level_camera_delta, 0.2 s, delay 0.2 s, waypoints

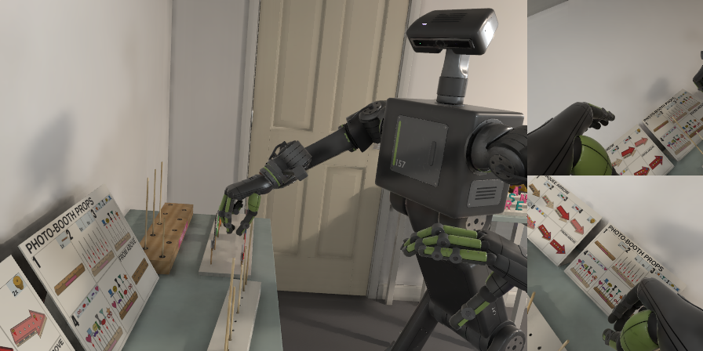R -39 382 999, -19 97 -15, -94 -23 -27, 5, tips 15 32 124, 16 56 126, 4 48 120, -10 40 66, -22 38 59. L 246 264 549, -74 62 28, 58 79 -21, 96, tips 15 12 123, 21 -106 124, 4 -106 125, -13 -107 122, -28 -104 102. Base. Camera 1371, 2 24 97, 100 -8 0

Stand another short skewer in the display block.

R523514468500500500499t500500500i500500500m500500501r500500500l500500500 L500500501501501499500 B500501500
